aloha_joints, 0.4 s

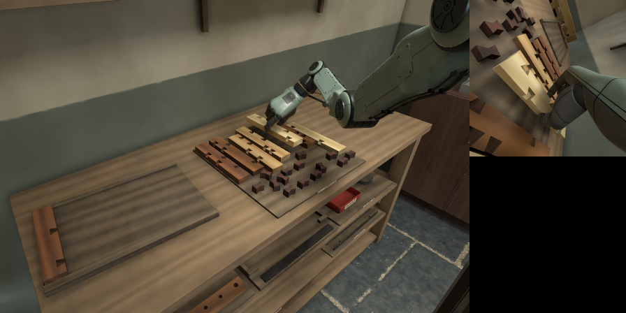R joints 45 40 53 46 -96 -130, 637 -334 77, 45 -5 -89, 16 99 3, 27, tips 19 24 148, 20 87 150, 8 54 76, -14 52 67. Torso joints 675. Base. Camera 38 557 649, 56 -61 -56, -74 -67 0
[0.782, 0.700, 0.933, 0.804, -1.678, -2.269, 0.24, 0.019, 0.024, 0.148, 0.020, 0.087, 0.150, 0.008, 0.054, 0.076, -0.014, 0.052, 0.067, 0.675, 0.000, 0.000, 0.000]

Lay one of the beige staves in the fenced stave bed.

[0.647, 0.528, 1.268, 0.807, -1.689, -2.051, 0.10, 0.021, 0.047, 0.143, 0.023, 0.065, 0.145, 0.008, 0.053, 0.076, -0.014, 0.052, 0.067, 0.676, 0.000, 0.000, 0.000]
